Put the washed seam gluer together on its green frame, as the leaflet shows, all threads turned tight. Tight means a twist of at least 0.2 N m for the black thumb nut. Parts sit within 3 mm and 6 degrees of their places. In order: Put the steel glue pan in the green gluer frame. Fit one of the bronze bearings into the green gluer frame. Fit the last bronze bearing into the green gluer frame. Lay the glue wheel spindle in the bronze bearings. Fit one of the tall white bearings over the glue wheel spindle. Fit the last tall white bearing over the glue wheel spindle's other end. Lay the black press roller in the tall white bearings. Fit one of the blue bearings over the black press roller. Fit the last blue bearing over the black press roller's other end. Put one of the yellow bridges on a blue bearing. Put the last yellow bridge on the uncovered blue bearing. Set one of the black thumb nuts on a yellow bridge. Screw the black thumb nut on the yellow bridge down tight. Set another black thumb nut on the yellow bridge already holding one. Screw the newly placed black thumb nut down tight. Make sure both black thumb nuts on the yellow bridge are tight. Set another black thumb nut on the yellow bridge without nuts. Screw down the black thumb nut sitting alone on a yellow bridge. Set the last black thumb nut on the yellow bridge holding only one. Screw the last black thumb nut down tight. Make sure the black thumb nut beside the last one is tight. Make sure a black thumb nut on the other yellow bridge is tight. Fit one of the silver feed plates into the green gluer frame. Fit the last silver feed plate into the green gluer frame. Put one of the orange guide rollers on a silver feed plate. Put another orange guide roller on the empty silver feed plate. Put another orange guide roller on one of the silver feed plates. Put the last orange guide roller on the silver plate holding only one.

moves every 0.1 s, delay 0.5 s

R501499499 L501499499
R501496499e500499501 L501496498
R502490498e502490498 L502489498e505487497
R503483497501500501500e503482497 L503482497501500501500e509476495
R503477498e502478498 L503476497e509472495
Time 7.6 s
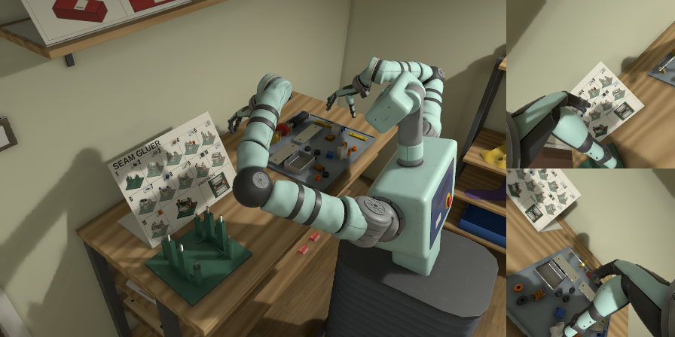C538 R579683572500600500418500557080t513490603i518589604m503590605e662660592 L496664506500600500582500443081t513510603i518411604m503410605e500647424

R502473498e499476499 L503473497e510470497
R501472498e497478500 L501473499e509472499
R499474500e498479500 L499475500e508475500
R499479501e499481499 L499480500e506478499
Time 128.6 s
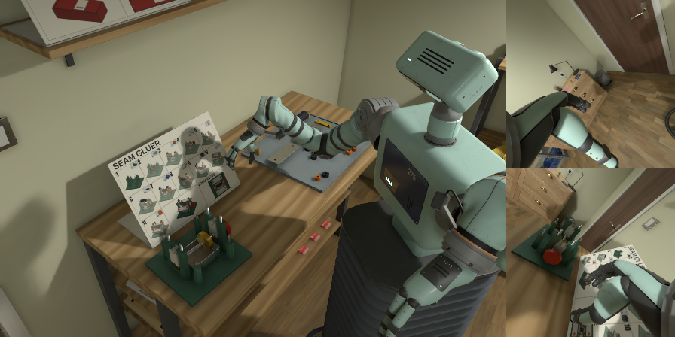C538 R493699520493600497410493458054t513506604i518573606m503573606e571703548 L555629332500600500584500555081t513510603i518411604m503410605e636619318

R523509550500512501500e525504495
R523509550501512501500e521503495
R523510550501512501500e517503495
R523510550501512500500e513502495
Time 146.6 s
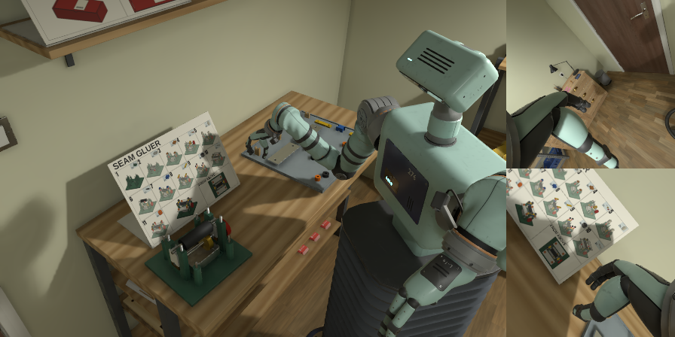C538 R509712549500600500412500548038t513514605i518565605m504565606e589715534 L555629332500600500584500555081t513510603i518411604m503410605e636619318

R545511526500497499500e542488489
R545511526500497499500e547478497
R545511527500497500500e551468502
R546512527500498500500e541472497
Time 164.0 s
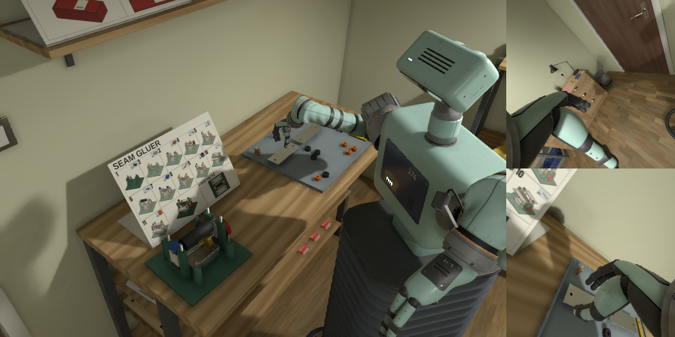C538 R530713570499600500449500586038t513514605i518564605m503565606e613694557 L556629332500600500584500555081t513510603i518411604m503410605e636619318

R537509538500519500500
R537509538500519499500
R537509538501518499500
R537509538501518500500
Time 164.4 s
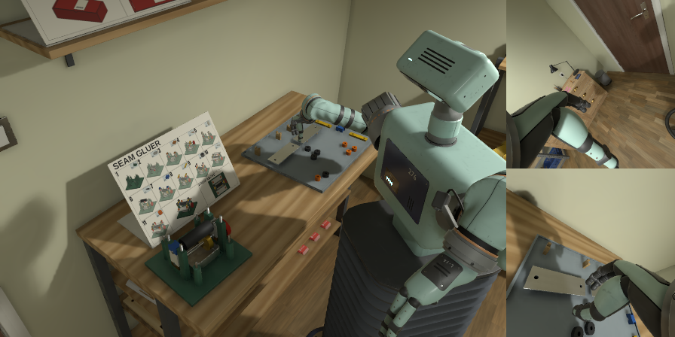C538 R547717587500600500476500597038t513514605i518564605m503565606e624693552 L556629332500600500584500555081t513510603i518411604m503410605e636619318

R537509538500519500500
R537509538500519499500
R537509538501519499500
R537509537501519499500e497494508
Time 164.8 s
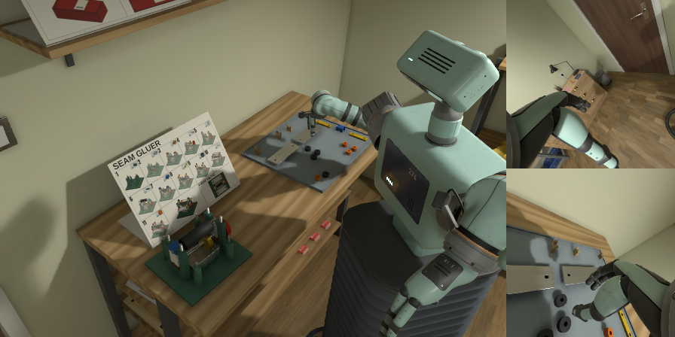C538 R563721604500600500504500600038t513514605i518564605m503565606e629692550 L556629332500600500584500555081t513510603i518411604m503410605e636619318

R535509536501518500500
R534508534500517500500
R530508530500515499500
R524508524501512499500
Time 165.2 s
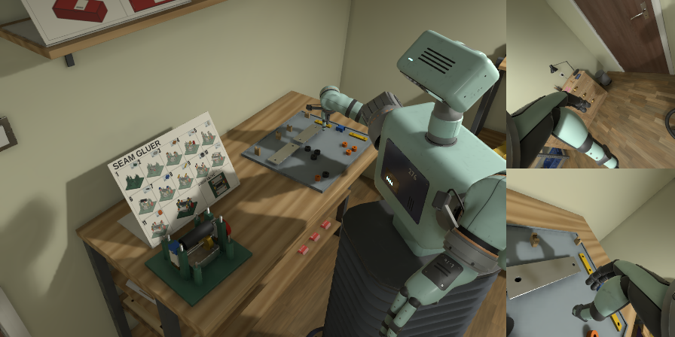C538 R579725621500600500532501595038t513514605i518564605m503565606e628691551 L556629332500600500584500555081t513510603i518411604m503410605e636619318

R516510516501508500500
R508512508501504500500
R503509502
R500503500
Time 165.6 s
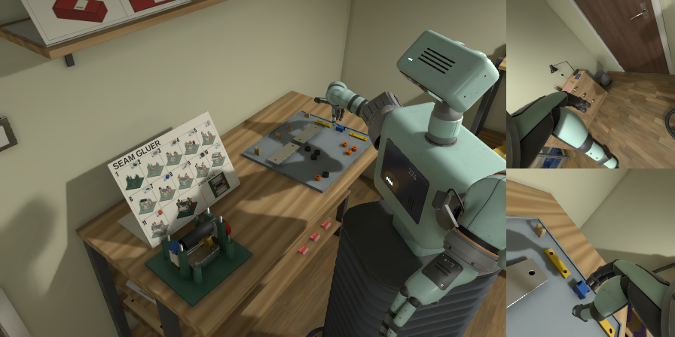C538 R594729636500600499555501584038t513514605i518564605m503565606e625688556 L556629332500600500584500555081t513510603i518411604m503410605e636619318

hold
hold
hold
hold
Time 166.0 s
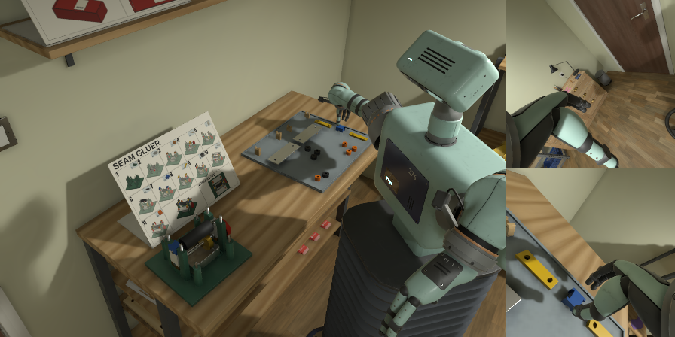C538 R598734641500600500561500579038t513514605i518564605m503565606e623688557 L556629332500600500584500555081t513510603i518411604m503410605e636619318

R499499499
R499499498
hold
R499498499500501500500
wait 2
R501503500
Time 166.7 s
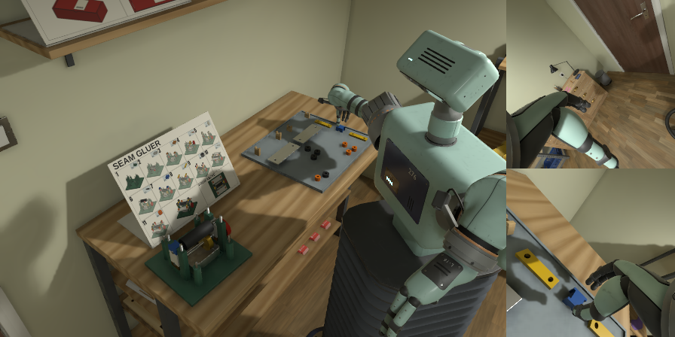C538 R598734640500600500561500579038t513514605i518564605m503565606e622688557 L556629332500600500584500555081t513510603i518411604m503410605e636619318

R501508500
R500510499
R500511499
R500510499
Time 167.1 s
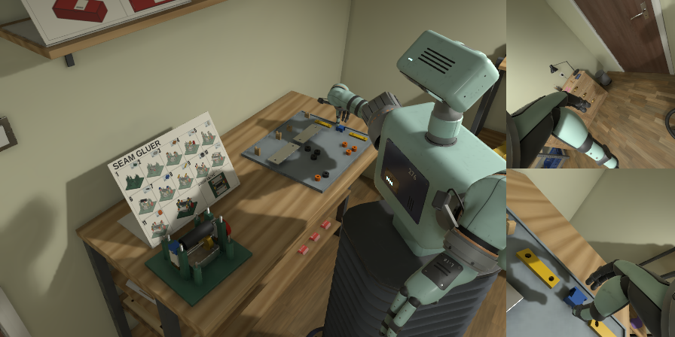C538 R598734640500600500562500579038t513514605i518564605m503565606e622688557 L556629332500600500584500555081t513510603i518411604m503410605e636619318

R500506500
R500502500
hold
hold
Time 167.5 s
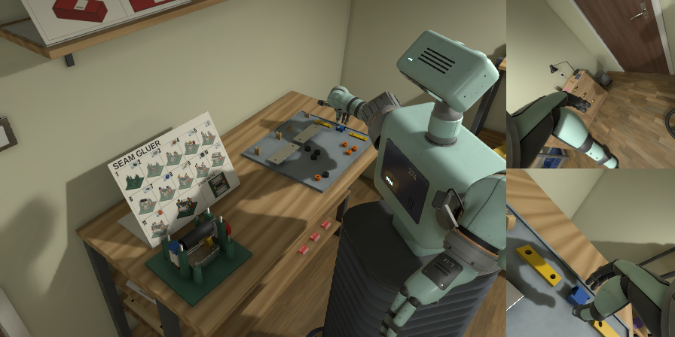C538 R598738640500600500562500579038t513514605i518564605m503565606e622689557 L556629332500600500584500555081t513510603i518411604m503410605e636619318

Rt500503500i500497500m500496500
Rt500505500i500495500m500494500
Rt500505500i500495500m500494500
Rt500506500i500494500m500494500
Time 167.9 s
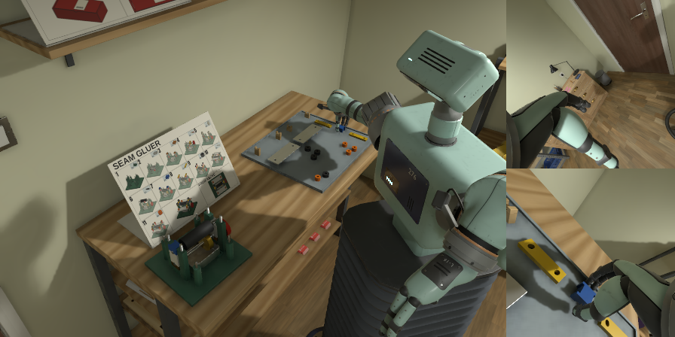C538 R598741640500600500562500579038t513514605i518564605m503565606e621690557 L556629332500600500584500555081t513510603i518411604m503410605e636619318

Rt500506500i500494500m500494500
Rt500506500i500494500m500494500
Rt500501499i500494499m500498499
Rt500508498i500496499m500497499
